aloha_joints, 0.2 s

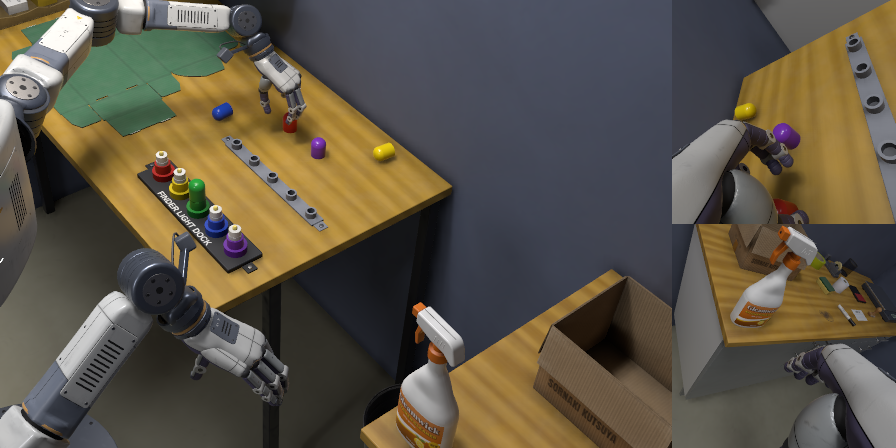R joints 81 52 -49 107 -115 99 -137, 565 -268 307, 0 0 -100, 100 0 0, 96, tips 15 -12 123, 21 106 124, 4 106 125, -13 107 122, -28 104 102. L joints 67 88 -80 65 127 -55 -58, 472 653 76, 0 -1 -100, -93 37 0, 44, tips 15 -17 124, 23 -77 126, 6 -76 125, -10 -40 66, -21 -39 59. Torso joints 643. Base. Camera 747 -1085 1393, -5 73 -69, 99 12 5
[1.170, 1.531, -1.391, 1.128, 2.211, -0.961, -1.016, 0.46, 0.015, -0.017, 0.124, 0.023, -0.077, 0.126, 0.006, -0.076, 0.125, -0.010, -0.040, 0.066, -0.021, -0.039, 0.059, 1.411, 0.916, -0.855, 1.869, -2.002, 1.722, -2.394, 1.00, 0.015, -0.012, 0.123, 0.021, 0.106, 0.124, 0.004, 0.106, 0.125, -0.013, 0.107, 0.122, -0.028, 0.104, 0.102, 0.643, 0.000, 0.000, 0.000]

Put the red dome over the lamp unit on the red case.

[1.157, 1.442, -1.378, 0.935, 2.218, -0.959, -1.032, 0.46, 0.015, -0.017, 0.124, 0.023, -0.077, 0.126, 0.006, -0.077, 0.125, -0.010, -0.040, 0.066, -0.021, -0.040, 0.059, 1.411, 0.917, -0.855, 1.869, -2.001, 1.722, -2.394, 1.00, 0.015, -0.012, 0.123, 0.021, 0.106, 0.124, 0.004, 0.106, 0.125, -0.013, 0.107, 0.122, -0.028, 0.104, 0.102, 0.643, 0.000, 0.000, 0.000]
